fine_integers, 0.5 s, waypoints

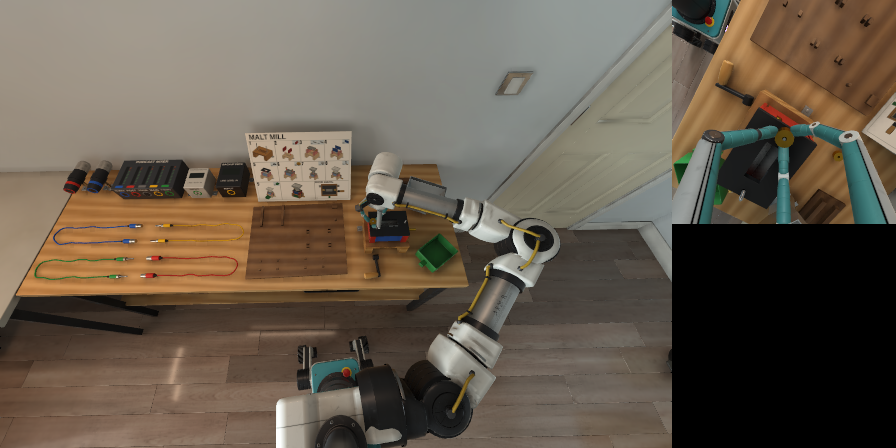R 582 -209 148, 0 -1 -100, 100 -5 0, 19, tips 0 -16 199, 14 8 199, -14 7 199. Base. Camera 151 -18 978, 47 -6 -88, -13 -99 -1
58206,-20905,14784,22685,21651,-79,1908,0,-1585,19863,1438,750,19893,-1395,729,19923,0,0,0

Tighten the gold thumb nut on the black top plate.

58346,-20762,14845,26243,17142,102,397,0,-165,19377,-564,81,19179,532,-195,19152,-1,-17,0
